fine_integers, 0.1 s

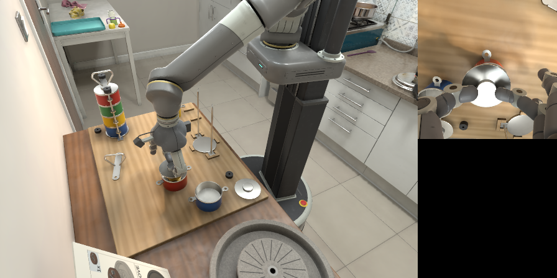R 535 326 101, 1 -2 -100, 26 -97 2, 25, tips 0 -27 158, 30 95 176, 0 22 160, -30 95 176. Base. Camera 569 918 701, -19 -74 -64, -97 24 1
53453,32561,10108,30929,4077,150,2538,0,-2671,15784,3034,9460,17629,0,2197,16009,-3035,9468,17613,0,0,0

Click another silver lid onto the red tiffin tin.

53227,31923,9982,30889,3898,61,1056,0,-2333,15602,3034,9550,17612,0,1655,15776,-3034,9502,17618,-2,0,-2
